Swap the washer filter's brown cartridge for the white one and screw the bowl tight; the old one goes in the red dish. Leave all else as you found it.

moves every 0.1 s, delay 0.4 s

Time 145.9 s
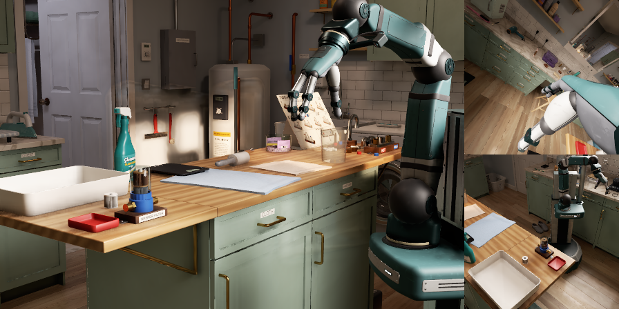C508 R543525557500600499425500434096t515488623i521606624m504606625e624502635

hold
B504500498
B514500494
B527500488
B541499483
B552499478
B559499476
R499500500 B564499473
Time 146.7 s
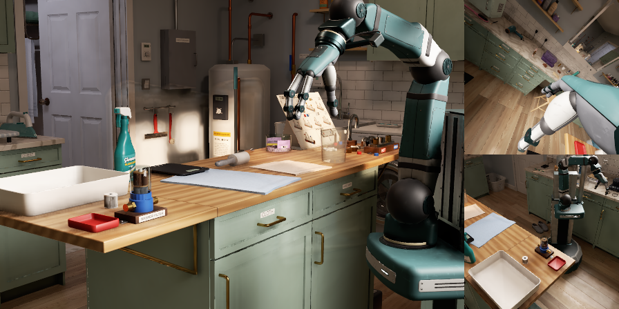C508 R539525558500600499424500435096t515488623i521606624m504606625e622502635

B565498472
B563498473
B557499477
B548499481
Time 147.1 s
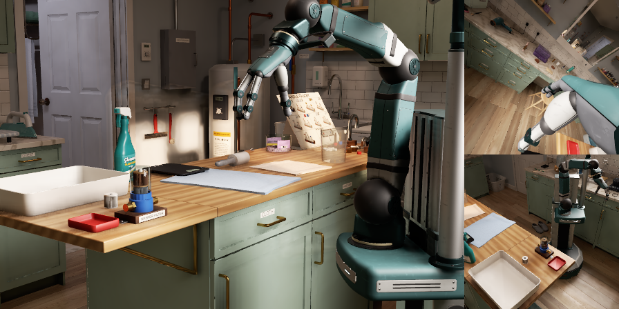C508 R512525562500600499420500440096t515488623i521606624m504606625e603502633

B536499484
B523499490
hold
hold
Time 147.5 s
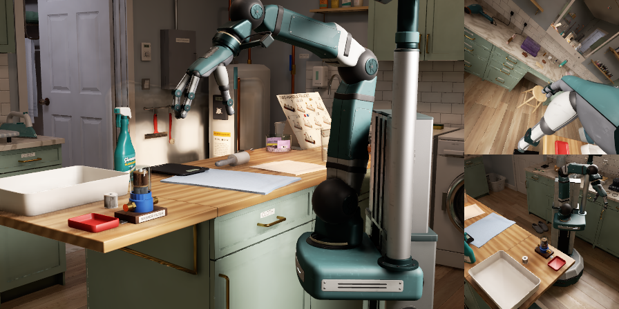C508 R483525568500600499416500446096t515488623i521606624m504606625e578502633

hold
hold
hold
hold
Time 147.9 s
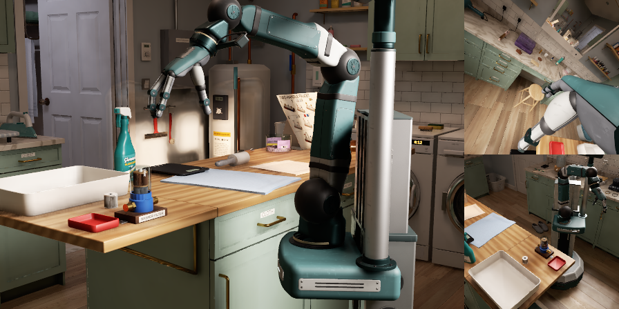C508 R473525571501600499414500448096t515488623i521606624m504606625e567502634

hold
hold
R496501503498507497500
R491503507495515493500
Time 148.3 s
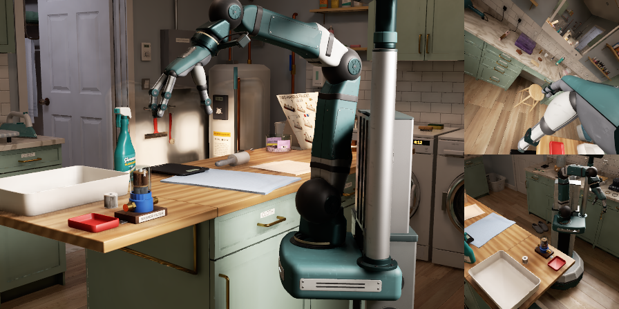C508 R474525571500600499414500448096t515488623i521606624m504606625e567502634

R483505512491526489500
R477506517488535486500
R471507524486543484500
R467509529485548483500
R466510534484551484500
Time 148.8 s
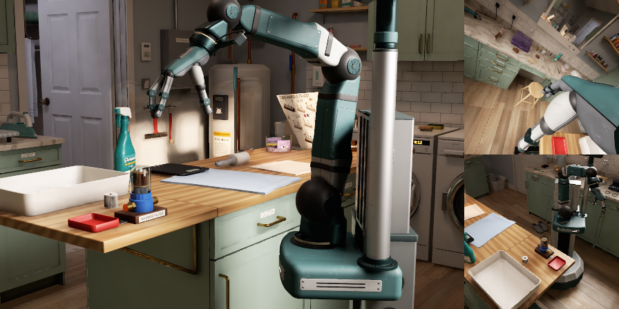C508 R472525572505600496410502457096t515488623i521606624m504606625e566502633

R467509538485551485500
R468510542486552486500
R468511545486552487500
R470511549487552488500
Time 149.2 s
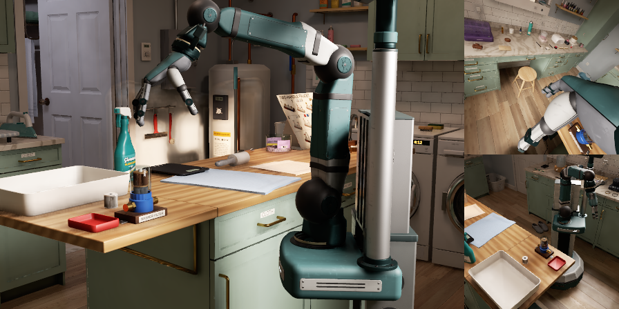C508 R462528579517594469403521511096t515488623i521606624m504606625e561501628

R474512552488552489500
R477513554489551490500
R481513555490550490500
R485512555491548491500
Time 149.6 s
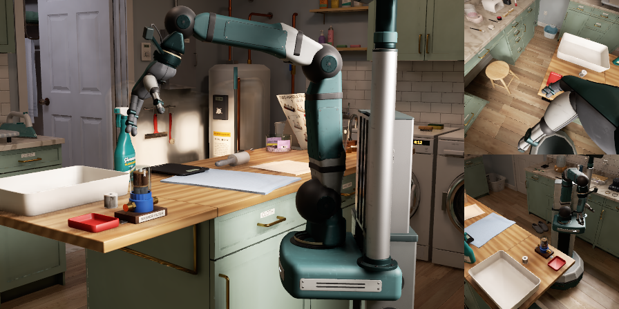C508 R448532594500581442440547565096t515488623i521606624m504606625e553501625

R489513555492548492500
R493513555493547492500
R496513555494546492500
R500514554495546493500
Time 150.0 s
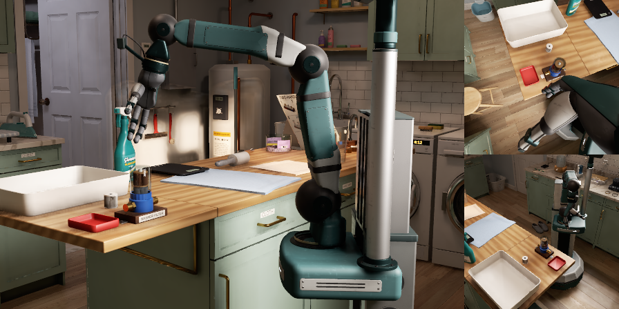C508 R438536614467574441503564577096t515488623i521606624m504606625e544501625

R504514552496545493500
R506512546497540494500
R506510538498534495500
R506507527498525496500
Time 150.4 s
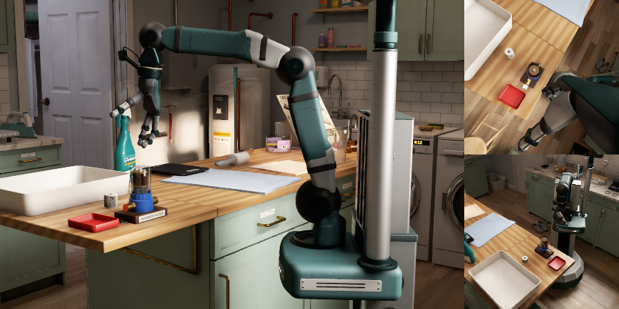C508 R434542636443574465556567550096t515488623i521606624m504606625e536502627

R505504518499516497500
R503502509500508498500
R501501503
R500500500500500500500
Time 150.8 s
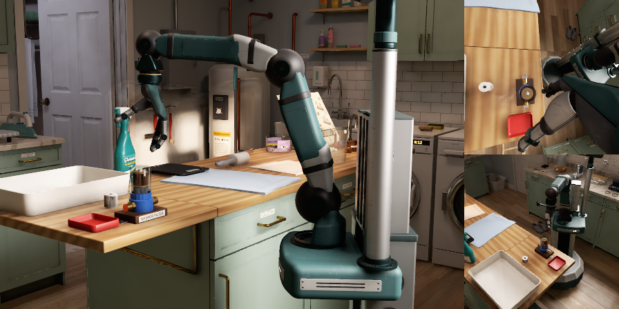C508 R436547658438579499579562502096t515488623i521606624m504606625e530504632

hold
R500501500t500505501i500495501m500495500
R500507500
R500515500i500494501m500495500
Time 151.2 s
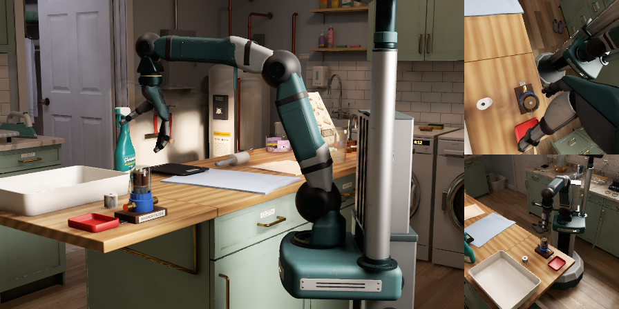C508 R437548662440580505580560493096t515488623i521606624m504606625e529504632

R500524500t500502500i500499500m500499500
R501530500t500507501i500496501m500498500
R501533501t500502500i500499500m500497500
R501534501500501500500t500506501i500497500m500498500
R500534501t500498500i500501500m500498500
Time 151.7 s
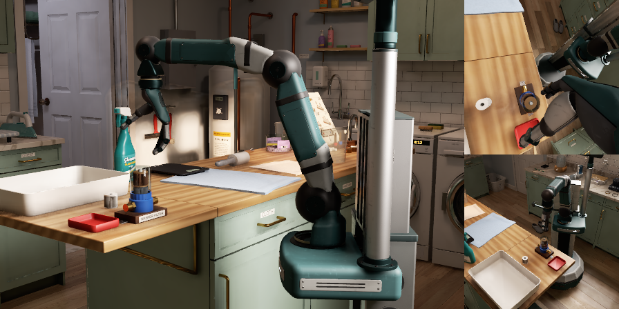C508 R437552662440580505580560494092t515493624i521599625m504601625e530504632

R500532501t500504500i500496500m500495500
R501526501
R501518500t500503500i500497500m500495500
R501509500t500503500i500497500m500495500
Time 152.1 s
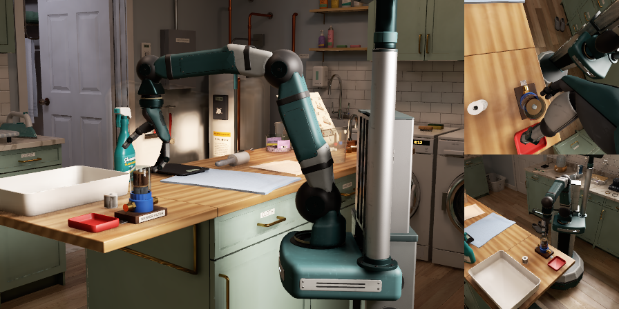C508 R437565662440580505580560493086t515497625i521597626m504599625e531504632

R500503500t500503500m500495500
Rm500495500
Rt500498500i500497500m500495500
Rm500495500
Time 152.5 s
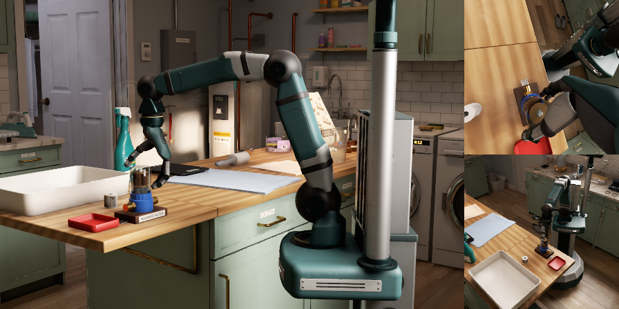C508 R437576662440580505580560493078t515500625i521594626m504594625e530504632

Rm500501500
R500500500500498500500i500497500m500501500
R499500502500485500500t500499500
R498499504500470500500i500502500
R497499505500456500500t500506501i500498500m500497500
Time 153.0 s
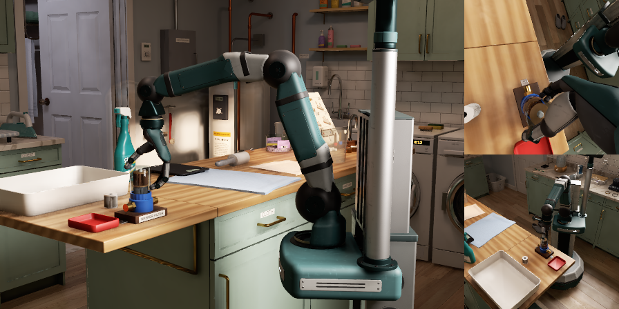C508 R438576662440580505580560493074t515499625i521590626m504588625e530504632

R496500505500448501500
R496500505500444501500m500497500
R494500504500443501500
R493501503500442500500t499504500i500497500
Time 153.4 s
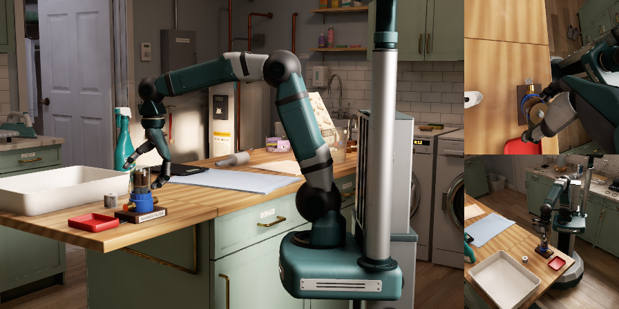C508 R437576663441580488578560516076t515499625i521590626m504590625e529504633

R493500501500442501500t498505500i500496500m501497500
R494500500500443501500t497506500i500496500
R494500498500443501500t496507500i501495501m501496500
R494500497500442500500t496509499i501494500m501495499
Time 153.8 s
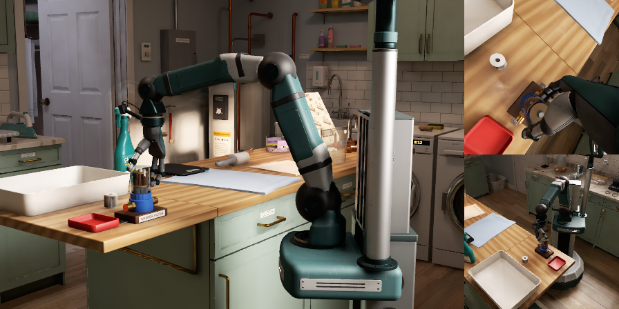C508 R436576663468580449543560567071t517503625i521589626m503589625e527506635

R494501496500442501500t496510499i501492500
R496501495500442501500t495511500i500492500m501494500
R498500494500442500500t492513500i500492500m501494500
R499500493500442500500t491514500i500492500
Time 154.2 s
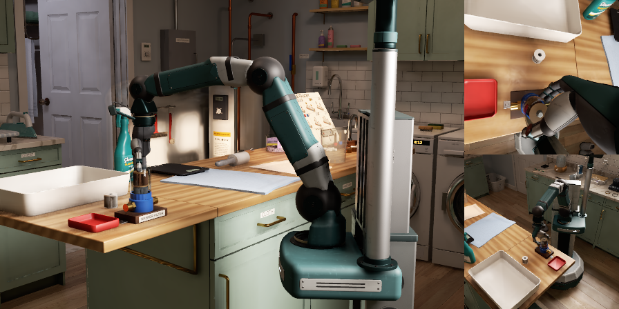C508 R436576663515580442480560577069t518504625i521588626m504588625e520509639

R500501494500442500500t493517499i500489500m500491499
R502501495500442499500
R503501495500442499500t496519499i500488500m500490499
R504501496500443499500
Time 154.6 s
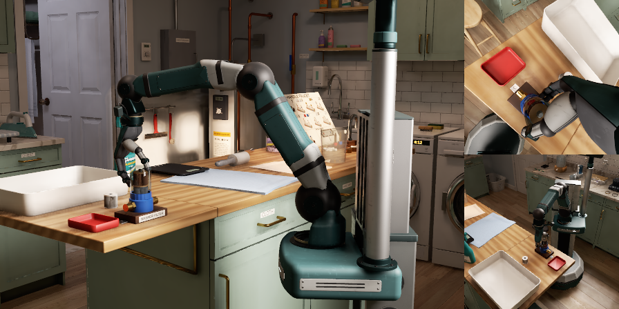C508 R435576662555580478426560530068t517504625i521587626m504588625e513512639

R505500497500443499500t496522498i499488499m500490499
R505501498500443499500
R506501499500443499500t496523498i499486499m500488499
R506501500500442499500t496524498i499485499
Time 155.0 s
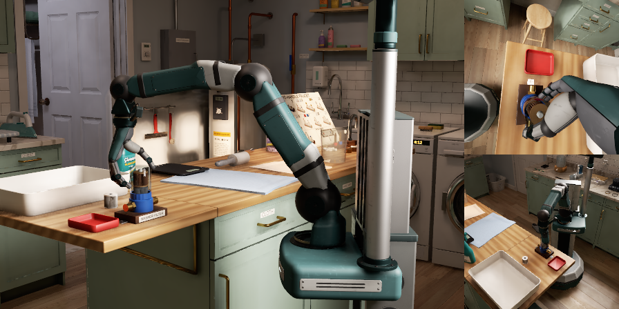C508 R435576661556580521424560473068t516504625i522586626m505587625e512512637

R505501502500442498500
R505501503500443499500t497526498i499484499m500487499
R504501504500443499500t497527497i499483498m500486498
R504501505500443500500
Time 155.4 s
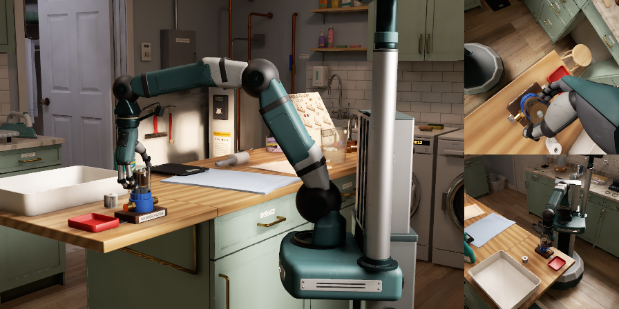C508 R437576661517580558475560424067t516505625i522586625m505588625e518509634

R503501506500444500500t497529496i499481498m500485498
R501501505500451500500
R500501504500460500500t498523498i499485499m500488499
R499501502500477501500t500508500i500495500m500496500
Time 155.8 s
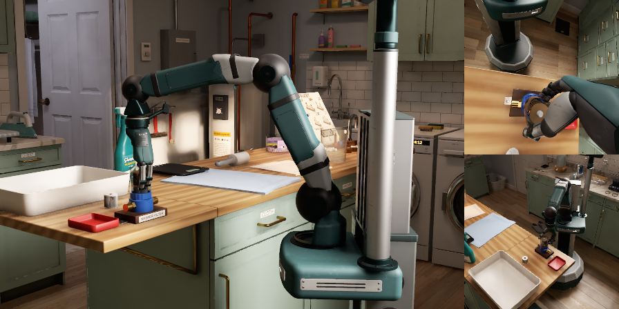C508 R438575661476580555533560427067t516505625i522586625m505588625e522507632

Rt501499500i500501500m500501500
R498501499500501502500t500497500i500503500m500503500
R498501499500506501500t499495500i500504500m500506500
R498501498500518501500t498492500i499509500m500508500
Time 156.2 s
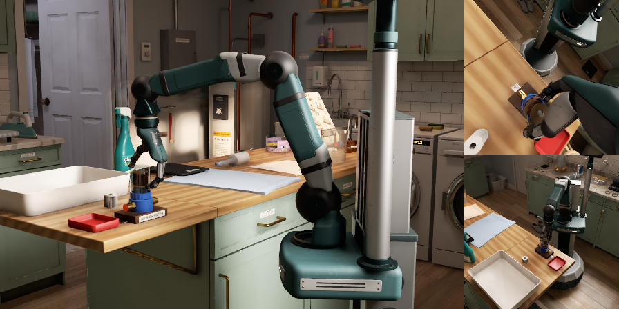C508 R438576662448581529571559461067t515505625i522586625m504588625e527505632

R498501497500532501500t499495500i499509500m500506500
R498500496500544500500i499506500m500502500
R496499496500552500500t500501500i499500500
R494500497500556500500i500498500
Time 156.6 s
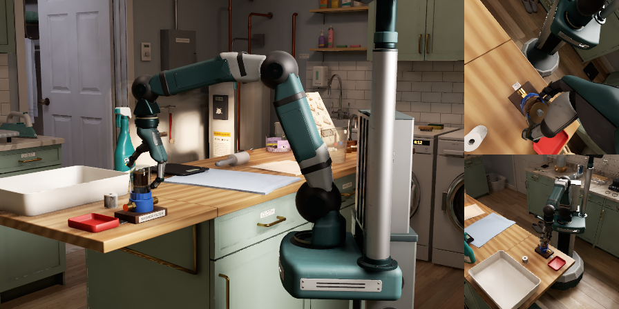C508 R437576662449580530569560459076t516501625i522591625m505593625e528505632

R494500498500557500500i500498500
R495500499500557500500
R494501501500557500500
R494501502500557500500
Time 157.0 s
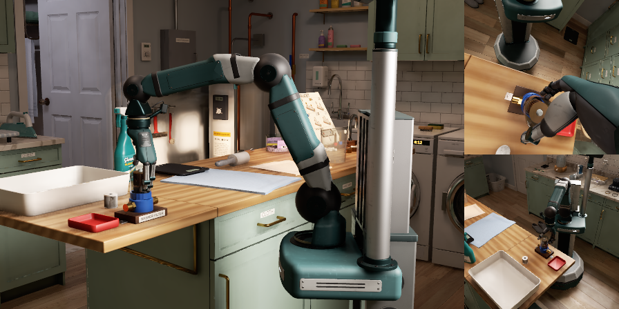C508 R437576661478580556530560426084t515497625i521597625m505596625e523506632

R495500503500557500500
R496500504500556501500
R497500505500556501500
R497500505500557500500
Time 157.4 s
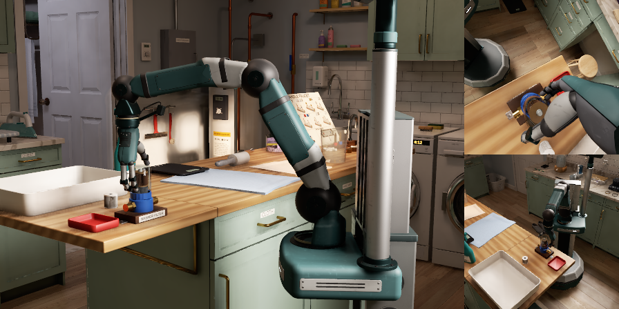C508 R436576661526580554466560428083t515498625i521596625m505596625e516510634

R498500506500557500500
R499500506500557500500
R501499506500557500500
R502500506500556500500
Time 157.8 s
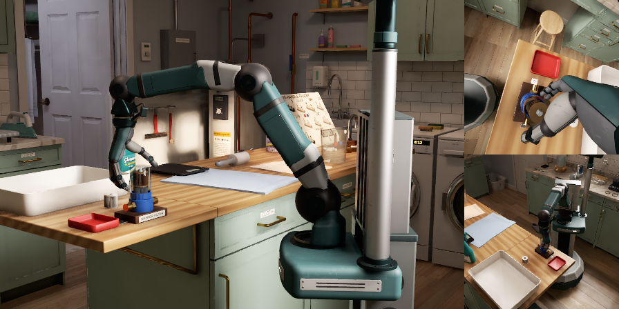C508 R436576662557580519424560475083t515498625i521596625m505596625e512512637

R503500506500556501500
R505500504500557501500
R506500503500557500500
R506500502500557500500
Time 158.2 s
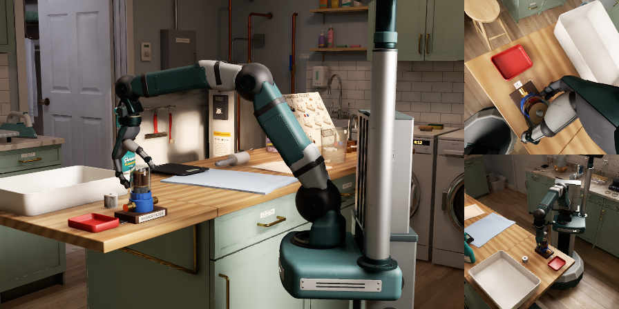C508 R435576662553580470431561539083t515498625i521596625m505596625e513512639

R505500501500556500500
R506499500500556500500
R506500499500557500500
R505500498500557500500
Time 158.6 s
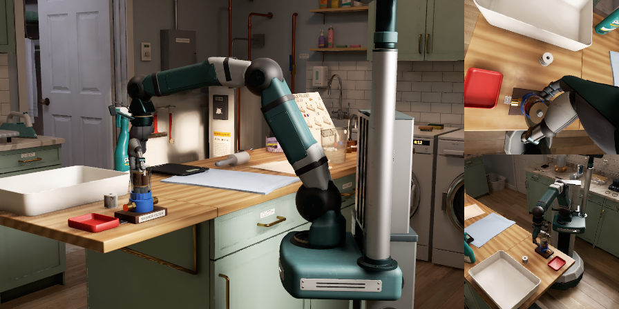C508 R436576663515580442481560578083t515498625i521596625m505596625e519509639

R505500497500557500500
R504500496500556500500
R504500495500555500500t500504500i500494500m500495500
R502500495500549499500
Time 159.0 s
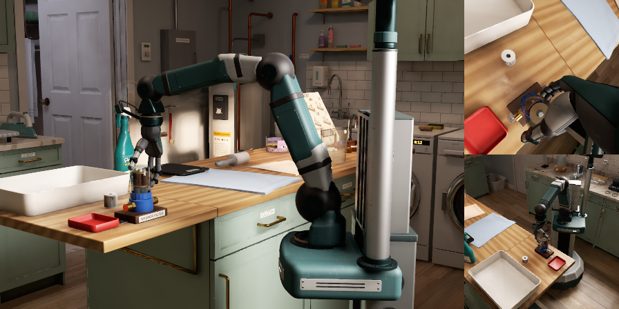C508 R436576663467580450543560567083t515498625i521596625m505596625e526506636

R501500496500539499500t500504500i500494500m500495500
R500500498500523500500t500504500i500494500m499495500
R500500499500509500500t500504500i500499500m499495500
Rm499500500
